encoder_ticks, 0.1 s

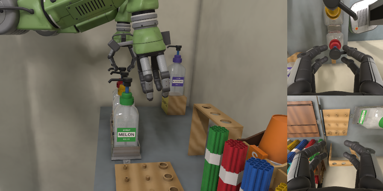R joints 24 -36 92 56 138 126 36, 461 -353 1025, 20 -5 -98, 23 97 0, 46, tips 18 -31 146, 18 31 146, -18 31 146, -18 -31 146. L joints -17 -6 70 49 118 150 118, 505 64 1016, 0 0 -100, -95 30 0, 37, tips 19 26 146, 18 -27 146, -18 -27 147, -18 26 146. Torso joints 801. Base. Camera 231 -826 1156, 38 89 -27, 92 -38 5
2316,1644,3096,2686,3615,3481,2455,46,18,-31,146,18,31,146,-18,31,146,-18,-31,146,1849,1980,2846,2611,3391,3754,3392,37,19,26,146,18,-27,146,-18,-27,147,-18,26,146,801,0,0,2048

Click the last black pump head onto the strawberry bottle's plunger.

2316,1644,3096,2686,3616,3481,2455,46,19,-31,146,18,31,146,-18,31,146,-18,-31,146,1849,1978,2855,2597,3401,3741,3323,37,19,26,146,18,-26,146,-18,-27,147,-18,26,146,801,0,0,2048
